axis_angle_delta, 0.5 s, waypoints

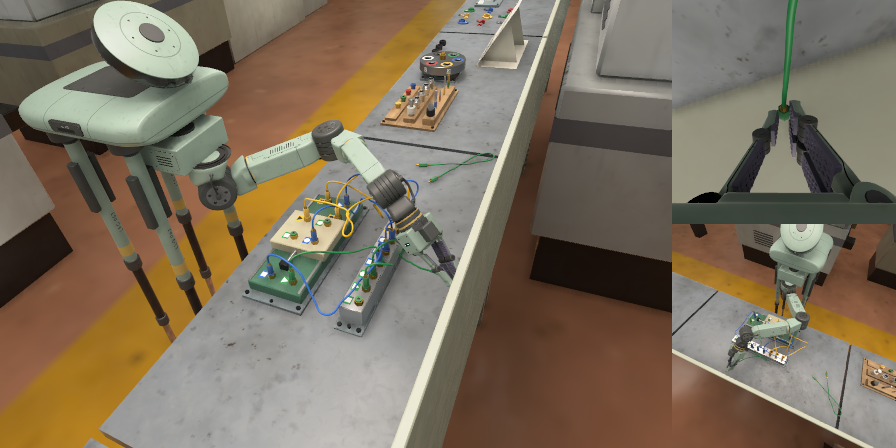R 942 -86 124, 68 -19 -71, 35 93 9, 13. Base. Camera 1083 -825 893, -39 67 -63, 90 43 -9

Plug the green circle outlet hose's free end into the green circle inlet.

position: -4.4 2.1 16.6; rotation: -0.72 0.45 0.53 34.3; gripper: 0.0
base: 0.0 0.0 0.0
